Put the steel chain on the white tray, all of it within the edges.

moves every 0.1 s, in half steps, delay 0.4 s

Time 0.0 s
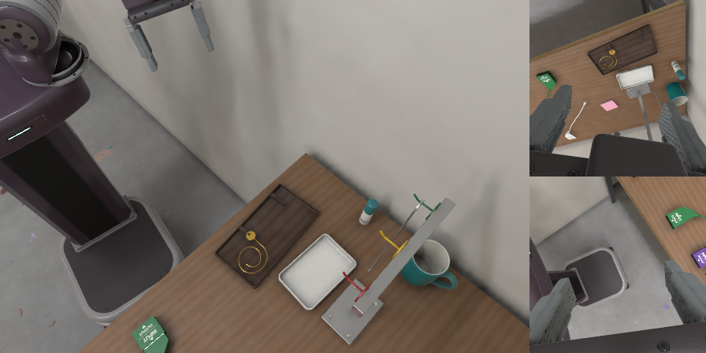C560 R381618314539591516536501407094e318522339 L463617379524593471595484525094e395521390

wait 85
L505500495500506498460
L515500489503512495460
L528500480504522491467
L540500471505532487500
L553502462509544482500
L563502454512552478500
L569502449512556476500
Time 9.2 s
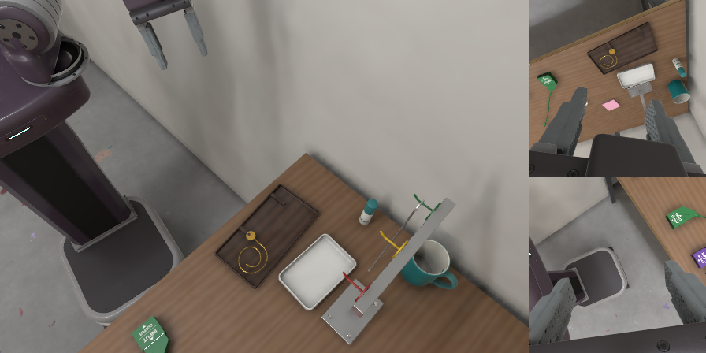C560 R381618314539591516536501407094e318522339 L464617378524593471596483522064e396521390

L573502446513558472500
L572502446513558472500
L572502444513560472500
L572504444514560470500
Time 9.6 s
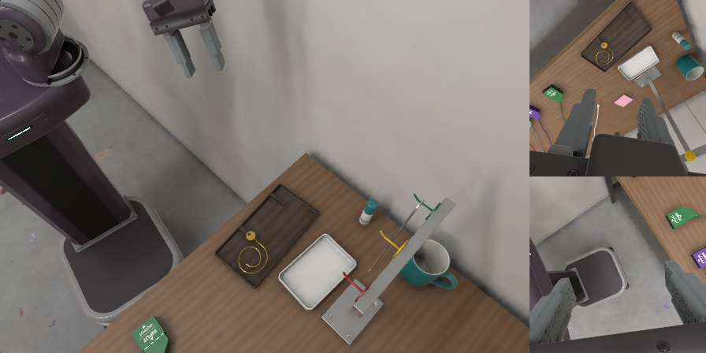C560 R382618314539591516536501407094e318522339 L475618371526592470595470490046e406522390

R498498500 L574504444516560469500
L572502444516560469500
L571502442516560469500
L570504444516558469500
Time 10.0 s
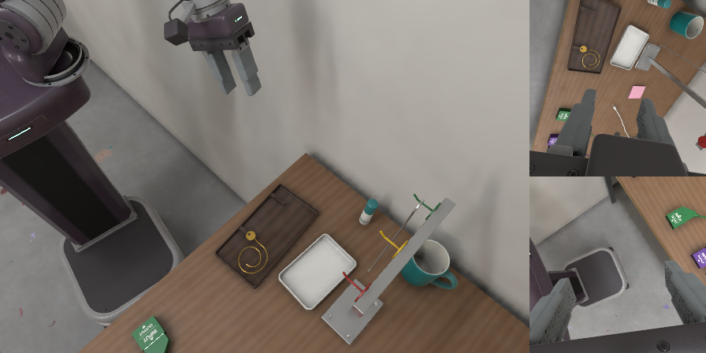C560 R382618314539591516536501407094e318522339 L491619360528590467574458448046e420525387

L570504444518558470500
L571504442519558468500
L571506442519556468500
L571506442519556468500
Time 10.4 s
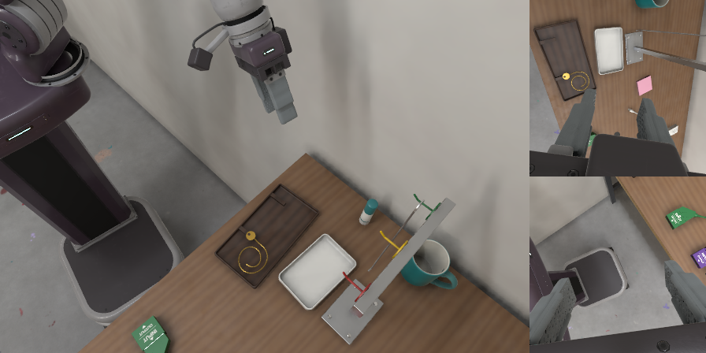C560 R382618314539591516536501407094e318522339 L507620348532588465533455417046e433531382

L569504441519556468500
L564504444519554468500
L558504449518550470500
L551504455515542473500
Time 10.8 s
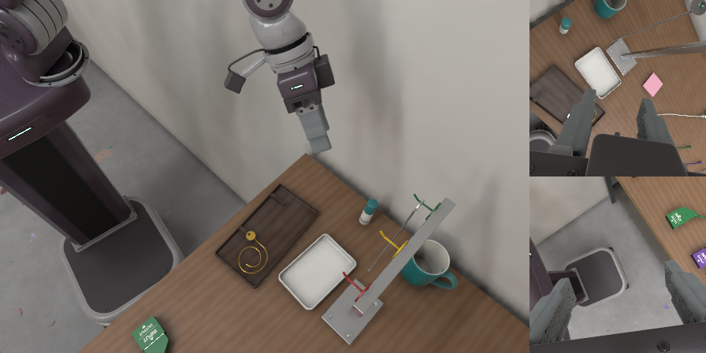C560 R382618314539591516536501407094e318522339 L523622336535586463486465407046e445539376

L540502463512534478500
L527500474508524484500
L517498484505514487500
L506496493502508492500
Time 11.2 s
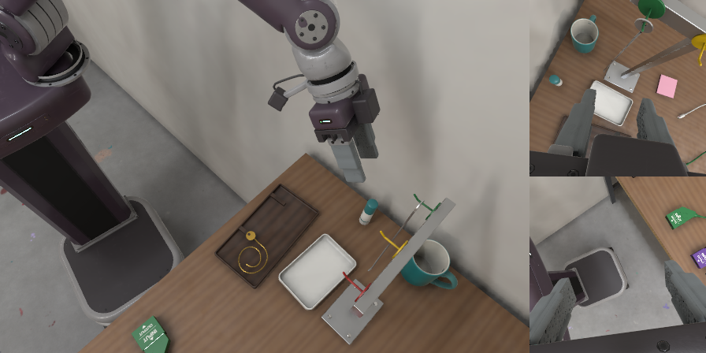C560 R382618314539591516536501407094e318522339 L538624324538584461445486418046e456550369

hold
L498496501
hold
hold
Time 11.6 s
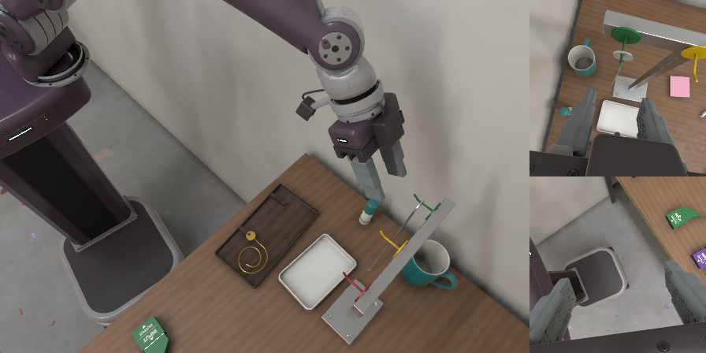C560 R382618314539591516536501407094e318522339 L545625318540582460429499429046e460557366

hold
L496494501
hold
hold
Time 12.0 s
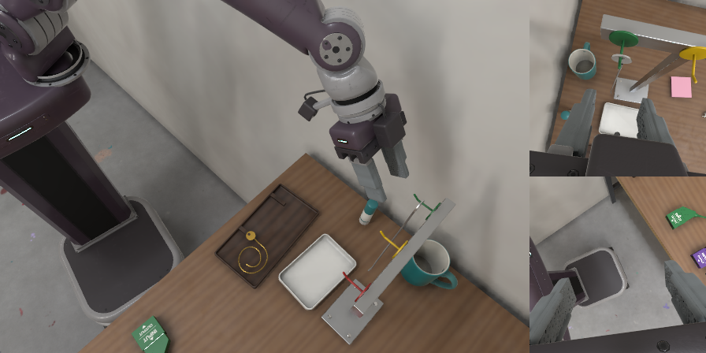C560 R382618314539591516536501407094e318522339 L545625318540582459428500430046e460557366

L496496501
hold
hold
hold
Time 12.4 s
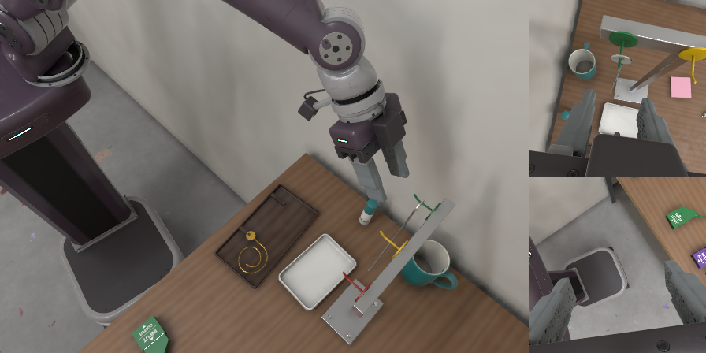C560 R382618314539591516536501407094e318522339 L545625318540582459428500430046e460557366

hold
hold
hold
hold
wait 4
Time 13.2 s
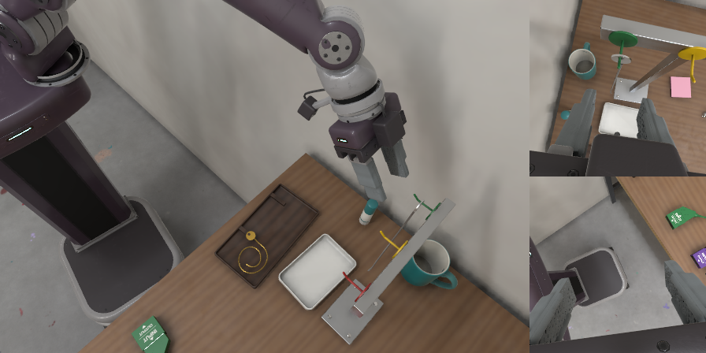C560 R382618314539591516536501407094e318522339 L545625318540582459428500430046e460557366

hold
hold
hold
hold
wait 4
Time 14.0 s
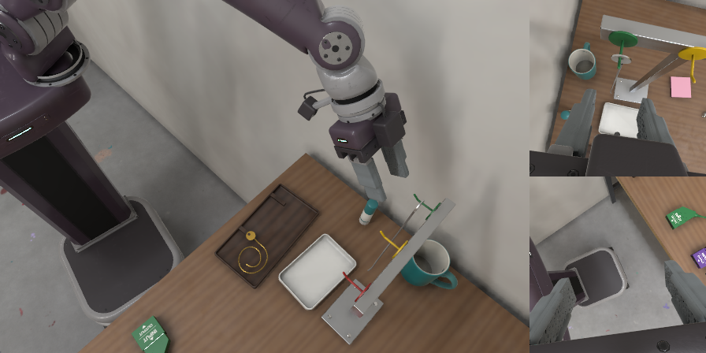C560 R382618314539591516536501407094e318522339 L545625318540582459428500430046e460557366

hold
hold
hold
hold
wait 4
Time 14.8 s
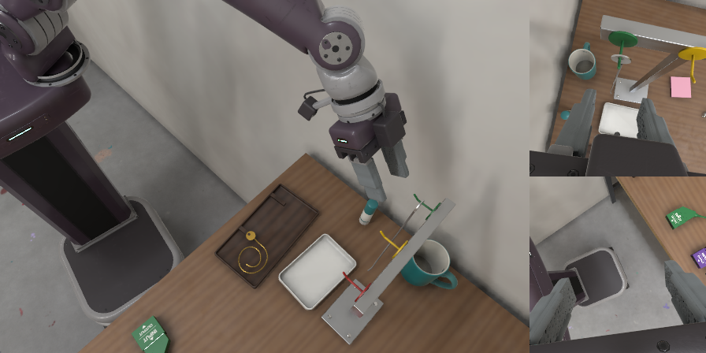C560 R382618314539591516536501407094e318522339 L545625318540582459428500430046e460557366

hold
hold
hold
hold
hold
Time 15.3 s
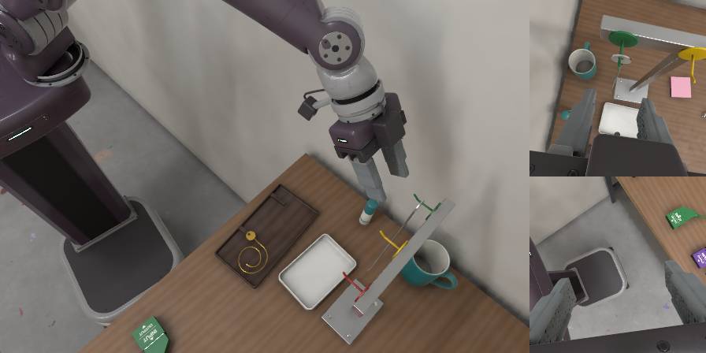C560 R382618314539591516536501407094e318522339 L545625318540582459428500430046e460557366

hold
hold
hold
hold
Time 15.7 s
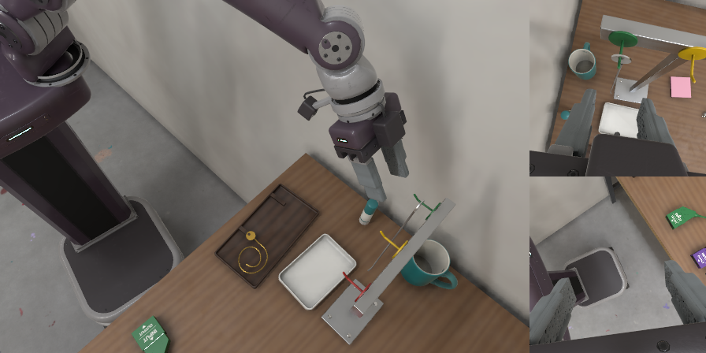C560 R382618314539591516536501407094e318522339 L545625318540582459428500430046e460557366

hold
hold
L503500495500500500485
L511504488
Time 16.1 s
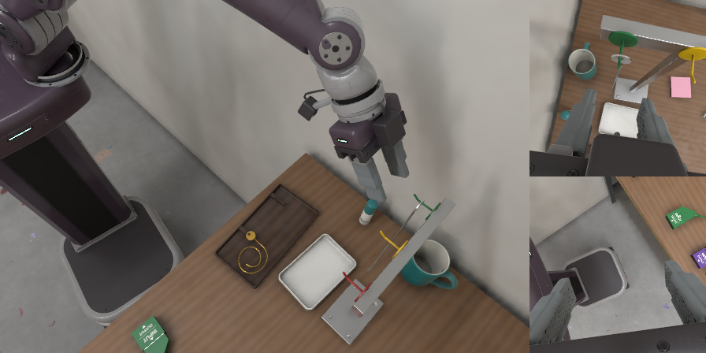C560 R382618314539591516536501407094e318522339 L545625318540582459428500430046e460557366

L519506482
L524508479
L525506475
L523502475
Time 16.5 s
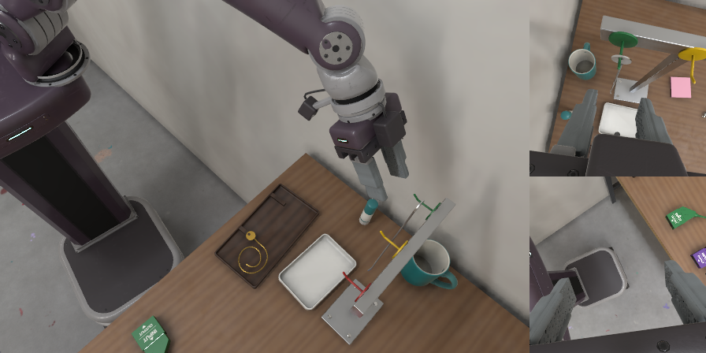C560 R382618314539591516536501407094e318522339 L545625317540582459428500430031e461558366

L518498478
L513498483
hold
L500498498
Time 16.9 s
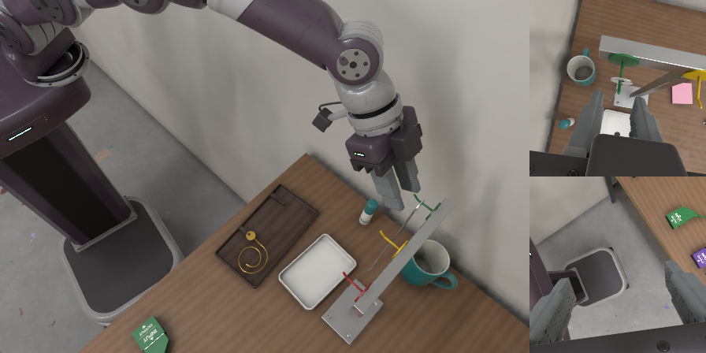C560 R382618314539591516536501407094e318522339 L551627313540582459428500430031e465567363

hold
hold
hold
hold
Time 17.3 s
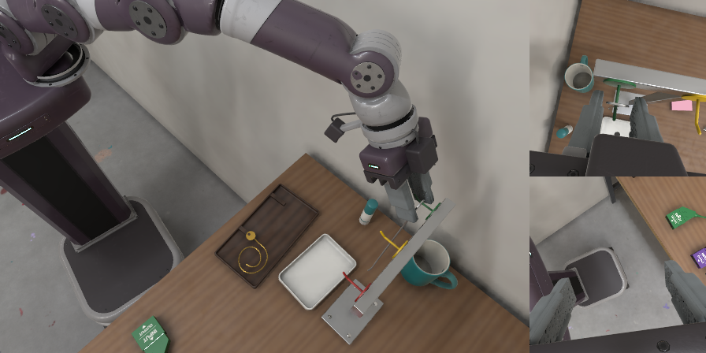C560 R382618314539591516536501407094e318522339 L554627309540582459428500430031e468575360

hold
hold
hold
hold
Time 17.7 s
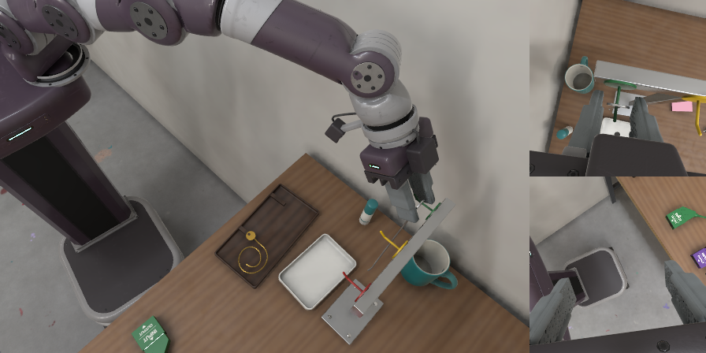C560 R382618314539591516536501407094e318522339 L555627309540582459428500430031e468575360

hold
hold
hold
hold
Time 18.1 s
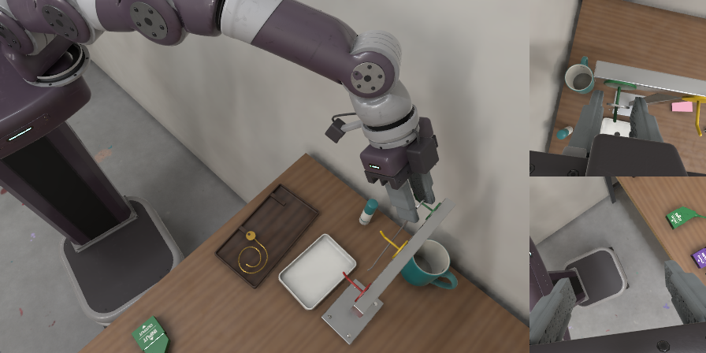C560 R382618314539591516536501407094e318522339 L555627309540582459428500430031e468575360

hold
hold
hold
hold
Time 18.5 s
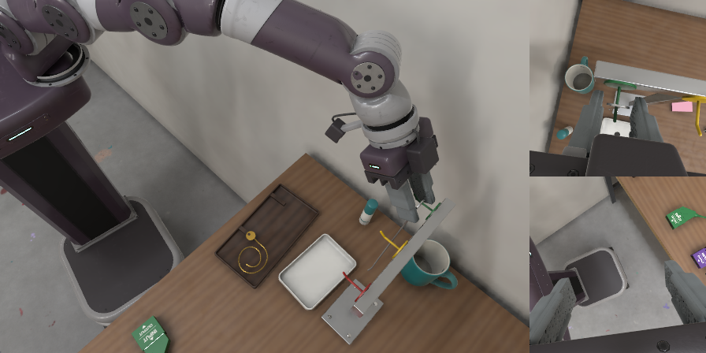C560 R382618314539591516536501407094e318522339 L555627309540582459428500430031e468575360

hold
hold
hold
hold
